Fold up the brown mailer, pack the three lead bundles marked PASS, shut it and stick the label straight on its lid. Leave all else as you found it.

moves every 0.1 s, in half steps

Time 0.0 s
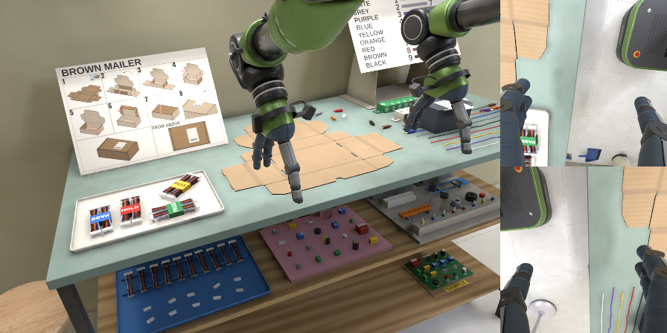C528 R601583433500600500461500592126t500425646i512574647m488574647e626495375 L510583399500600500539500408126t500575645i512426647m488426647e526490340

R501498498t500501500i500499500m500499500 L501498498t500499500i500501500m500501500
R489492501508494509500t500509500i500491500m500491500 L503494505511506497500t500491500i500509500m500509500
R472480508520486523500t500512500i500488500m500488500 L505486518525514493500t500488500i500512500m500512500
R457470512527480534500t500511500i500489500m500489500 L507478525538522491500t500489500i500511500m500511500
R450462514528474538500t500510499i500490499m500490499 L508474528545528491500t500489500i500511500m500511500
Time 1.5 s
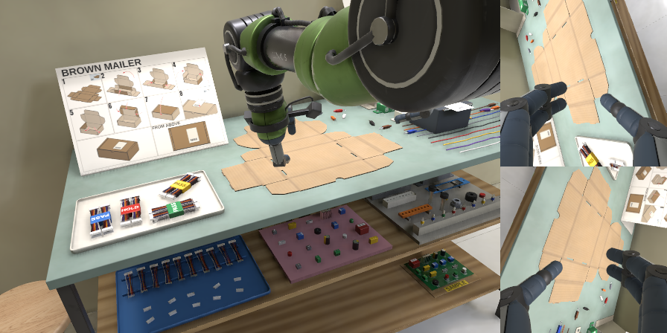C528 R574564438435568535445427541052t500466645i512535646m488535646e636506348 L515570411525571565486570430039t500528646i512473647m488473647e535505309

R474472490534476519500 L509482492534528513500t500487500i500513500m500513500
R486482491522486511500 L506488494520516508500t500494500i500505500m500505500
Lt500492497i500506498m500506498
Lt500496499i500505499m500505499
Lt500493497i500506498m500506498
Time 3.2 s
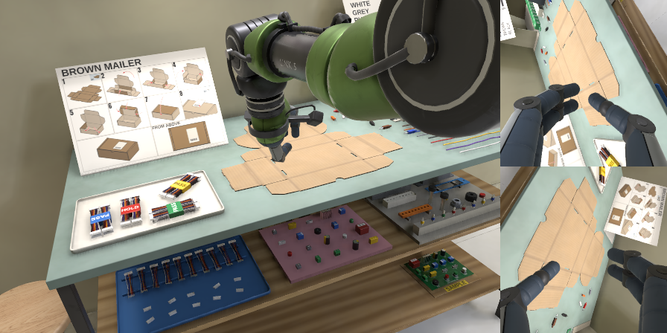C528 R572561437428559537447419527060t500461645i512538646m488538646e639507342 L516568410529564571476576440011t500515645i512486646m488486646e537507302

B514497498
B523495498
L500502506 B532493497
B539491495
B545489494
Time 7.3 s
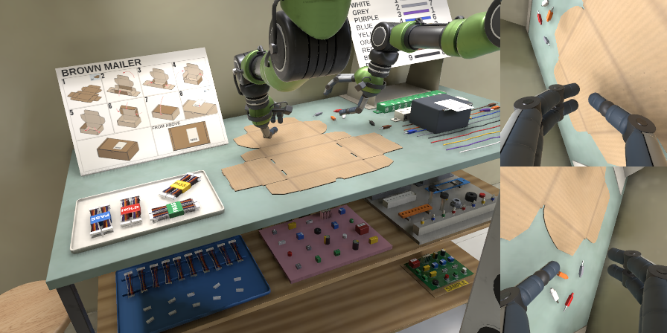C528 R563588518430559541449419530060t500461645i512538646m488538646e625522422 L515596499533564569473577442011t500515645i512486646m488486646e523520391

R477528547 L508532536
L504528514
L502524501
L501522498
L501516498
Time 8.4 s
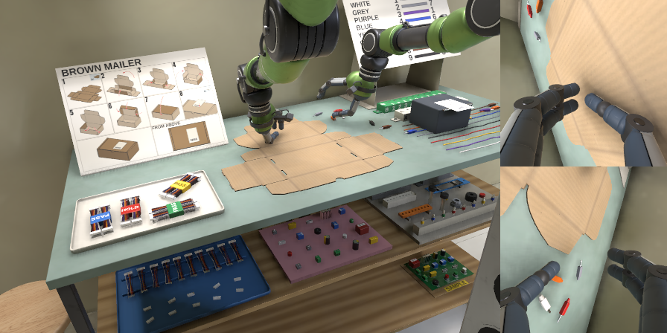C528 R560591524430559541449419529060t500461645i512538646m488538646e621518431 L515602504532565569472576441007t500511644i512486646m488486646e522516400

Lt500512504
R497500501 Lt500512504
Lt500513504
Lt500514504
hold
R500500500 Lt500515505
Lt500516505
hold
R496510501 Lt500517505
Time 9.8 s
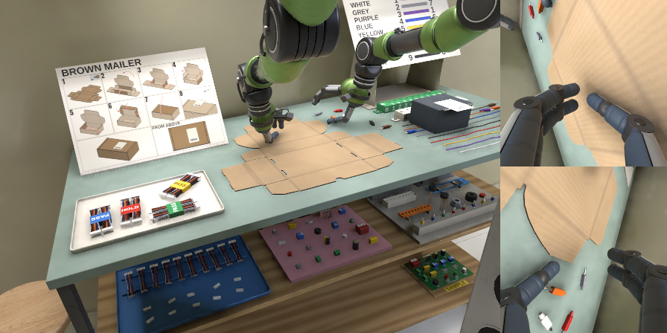C528 R555597525430559541449419529060t500461645i512538646m488538646e618516435 L516602504532564569472576442009t500513645i512486646m488486646e522516400

R476498503 Lt500520505
R483488501t500499501
R485478500 Lt500520505
R484470497
R481464494 Lt500521504
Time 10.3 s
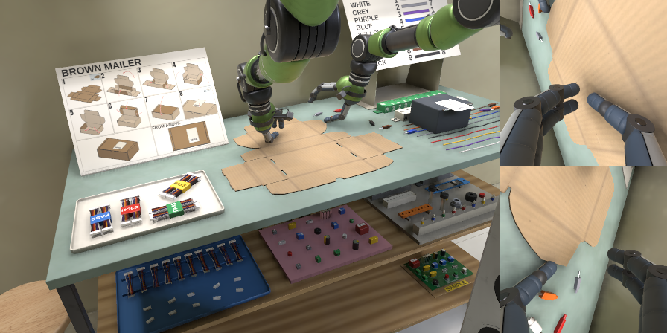C528 R553594526431560541448420529065t500456646i512538646m488538646e617515436 L516601504532565569472576442010t500513645i512486646m488486646e522516400

R476462490t500506500
R468464488t500507500
R461468484t500508500
R475478486t500508500 L504508495t500520505
R511496493 L504496495
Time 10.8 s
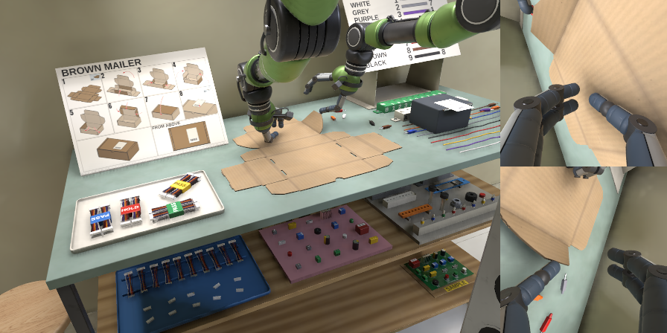C528 R549587524431560541447420529058t500463645i512538646m488538646e617517433 L515601505532564570472577442012t500516645i512486646m488486646e521516400

R539520502 L507488477
R549544505t500499500 L515482446498502499500
R540548500t500497500 L525484407497506501500t500514502
R524532497t500496500 L534490372497508501500t500510501
L539496353497510501500t500504500
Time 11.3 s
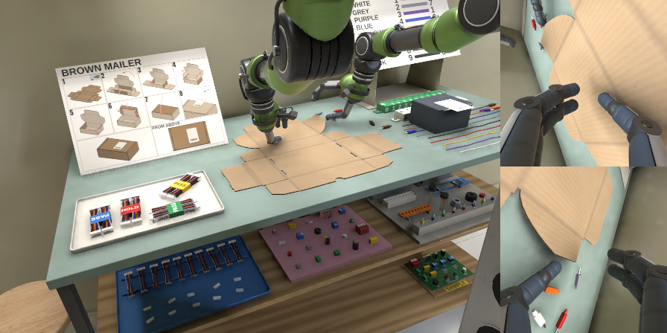C528 R556594525430559540449419530058t500462645i512538646m488538646e619517433 L518598493533565568470576442025t500528649i512486646m488486646e525522385

L540498345496510501500t500500499
L540498345496510501500t500495499
L540500345496510501500t500492499
L538502359497510501500t500489498
R503500499 L534504379497510501500t500490497
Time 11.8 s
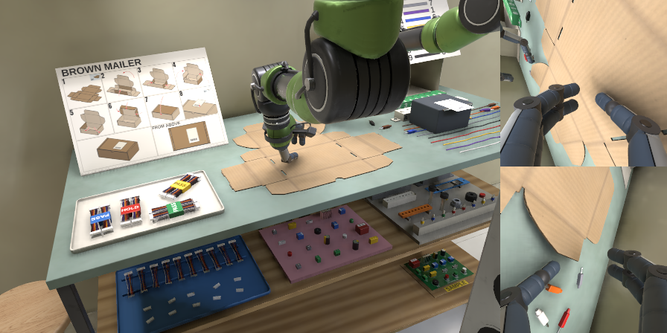C528 R556594525430559541449419530060t500461645i512538646m488538646e619517433 L527598462537568563466573442018t500522648i512486646m488486646e533526355

L524510411t500493498
L514518448
L505524476
L502526494
L501522498
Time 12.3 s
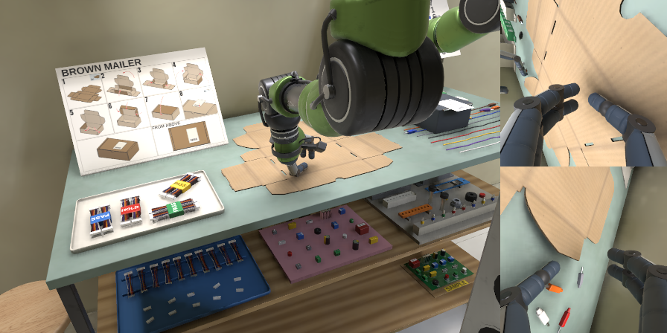C528 R556594525430559541449419530060t500461645i512538646m488538646e619517433 L530601450539568562464573442010t500513645i512486646m488486646e535525346

hold
L503510499t500506502
Lt500508503
Lt500510503
Lt500511504
R496500499t500496500i500504500m500504500 Lt500513504
R479506493t500487500i500513500m500513500 Lt500514505
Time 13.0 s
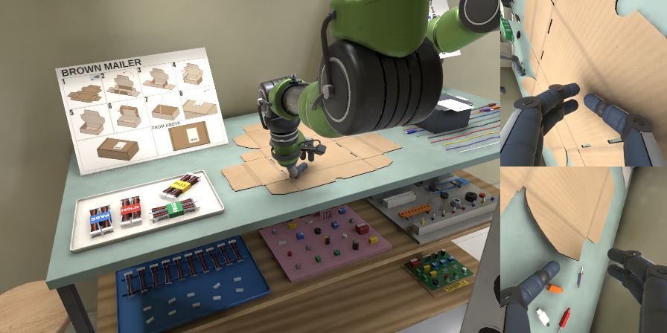C528 R556594525430559541449419530061t500460645i512538646m488538646e619517433 L530603450538568562464573442005t500509643i512486646m488486646e535525346

R456510486500498500500t500481500i500520500m500520500 Lt500515505
R435508480i500516500m500516500 Lt500516505
R423502472t500487500 Lt500517505
R423492465499492502500t500486499 Lt500517506
R431476458499482502500t500485499 Lt500518506
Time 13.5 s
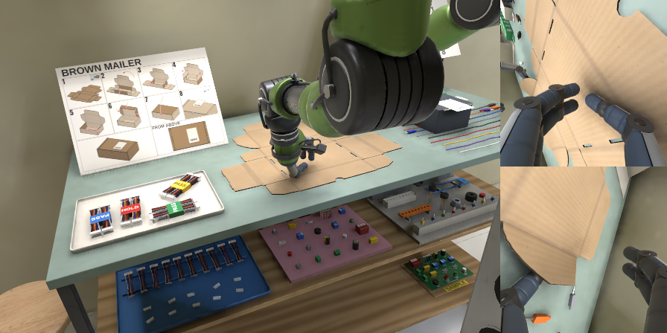C528 R544594521430559540448419528092t500448646i512557647m488557647e614515434 L530602450538568562463573442007t500511644i512486646m488486646e535525346

R452454447505466504500t500485498 Lt500519506
R474438435511454505500t500489498 Lt500520505
R495428421522448511500t500496499 Lt500521506
R510432409531446514500t500501500
R521444400539446516500t500505501 Lt500522506
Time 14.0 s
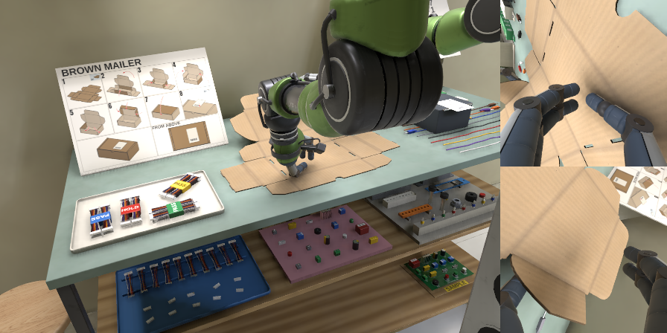C528 R539582508418553522446416503110t500431643i512558647m488558647e619521423 L530602451538568562463573442008t500512645i512486646m488486646e535525346

R526458397543448518500t500507501 Lt500522505
R532476397545450518500t500509502 Lt500523505
R536494398545452518500t500510502
R539510403547456519500t500511502 Lt500523505
R541524410548458519500t500510502 Lt500524505
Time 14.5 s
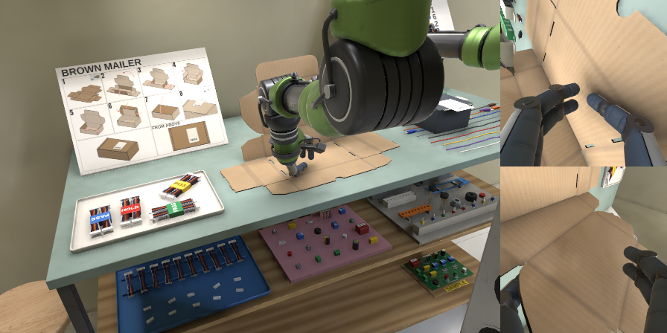C528 R545577489409540506461417461105t500436644i512558647m488558647e632526403 L530602451538568562463573442009t500513645i512486646m488486646e535525346

R544536419552462522500t500508502
R545544428554466523500 Lt500525505
R544548438554474523500
R542548446552478522500 Lt500526505
R536548452545484518500t500498500
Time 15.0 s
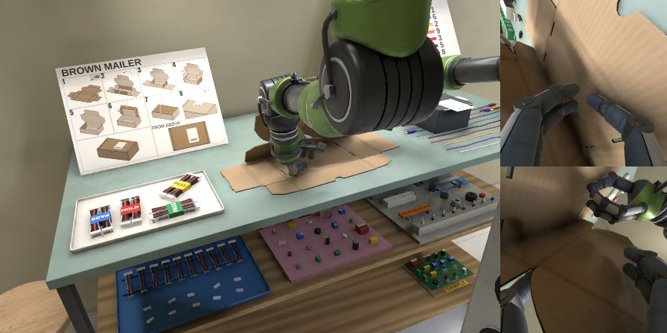C528 R554584472403524493491438422093t500448647i512558647m488558647e638526390 L530601451538568563464573443010t500513645i512486646m488486646e535525346

R528544463536488511500t500495499
R513522493512498502500t500494499 Lt500527504
R497496529483508493500t500493499
R490482558462516482500t500492499
R489482574451520470500t500493498 Lt500527505
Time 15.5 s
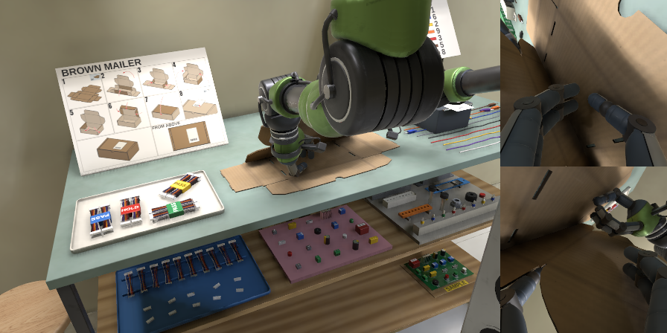C528 R556586472403523493493443418098t500442646i512558647m488558647e638526390 L530601451538568563463574443011t500514645i512486646m488486646e535526346

R498490579445522462500t500495499
R505500577444522457500t500497499 Lt500527505
R512508575442520457500
R515512574442518459500
R513510559454514467500t500501500
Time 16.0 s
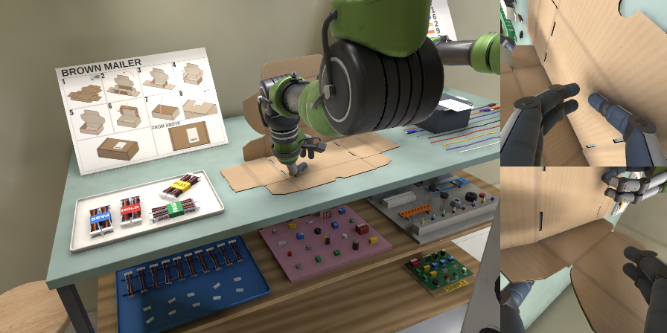C528 R557587488412546491464422450103t500438645i512558647m488558647e631526407 L530601451538568563463573443011t500514645i512486646m488486646e535526346

R508504534473508479500t500502500 Lt500528505
hold
Rt500502500
R500500500498500499500t500502501
Rt500502501
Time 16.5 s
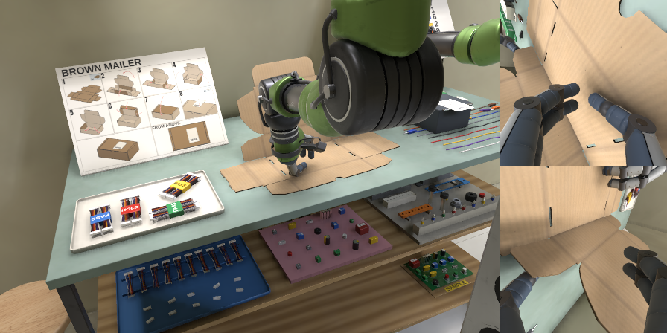C528 R558588492416553488455420461101t500440645i512558647m488558647e629524414 L530601451538568563463573443011t500515645i512486646m488486646e535526346

hold
R499498496499500497500i500495500m500495500 Lt500528505
R503492478494498494500i500488500m500488500
R502486461488496490500i500488500m500488500
R493486448483496486500i500488500m500488500
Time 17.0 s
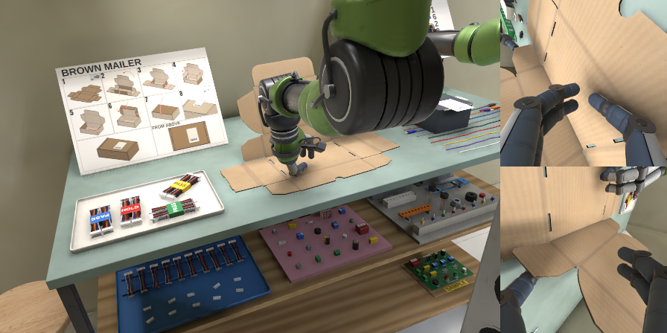C528 R558587490417554487454420462093t500441646i512550647m488550647e629525413 L530601451538568563463573443011t500515645i512486646m488486646e535525346

R479492445480498483500t500501500i500500501m500500501
R464500449481500481500t500508501i500498500m500498500
R452508458483502480500t500518501i500492500m500492500 Lt500528505
R447514469485500481500t500515501
R448518480486500483500t500510499i500493499m500493499
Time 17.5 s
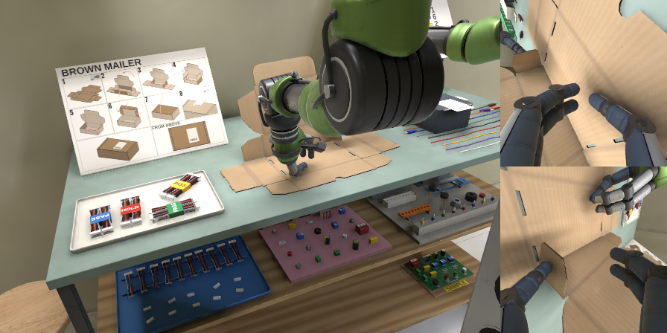C528 R553587480424562479444422472073t500451647i512541647m488541647e626524413 L530601451538568563463573443011t500515645i512486646m488486646e535525346

R450520491490500486500i500495499m500495499
R456522499492500487500t500505499i500495500m500495500
R463522505497500489500t500506499i500496500m500496500
R470520508499500489500t500508499i500497500m500496500
R484516505t500502500i500505500m500505500
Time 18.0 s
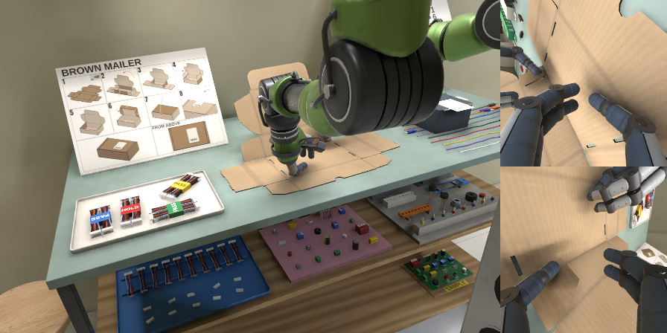C528 R543592479431569475436427477054t500462645i512533646m488533646e619522420 L530601451538568563464573443011t500515645i512486646m488486646e535525346

R494510505
Rt500498501
Rt500498501m500502500
hold
hold
